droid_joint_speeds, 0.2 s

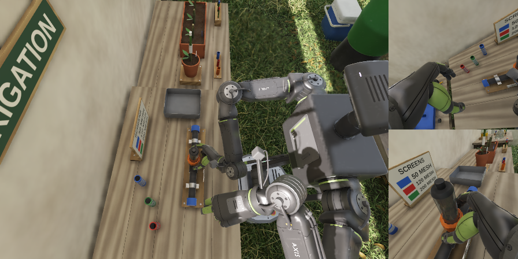R joints 90 -1 -111 97 -128 112 17, 495 -3 104, 70 8 -71, 12 -99 0, 71, tips 15 4 125, 23 89 126, 6 89 125, -10 40 66, -22 39 59. L joints 116 54 -74 119 85 -105 71, 417 220 364, 0 0 -100, -99 -17 0, 68, tips 15 -6 125, 24 -88 126, 7 -88 125, -10 -40 66, -22 -39 59. Torso joints 404. Base. Camera 504 276 983, -1 -44 -90, -100 1 1

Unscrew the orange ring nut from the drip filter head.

[0.20, -0.83, -0.32, -1.52, 1.45, 0.15, 0.80, 0.26, 0.000, 0.000, 0.000, 0.000, 0.000, 0.000, 0.000, 0.000, 0.000, 0.000, 0.000, 0.000, 0.000, 0.000, 0.000, -0.03, -0.01, 0.04, 0.00, -0.01, -0.02, 0.00, 0.29, 0.000, 0.000, 0.000, 0.000, 0.000, 0.000, 0.000, 0.000, 0.000, 0.000, 0.000, 0.000, 0.000, 0.000, 0.000, 0.000, 0.000, 0.000, 0.00]
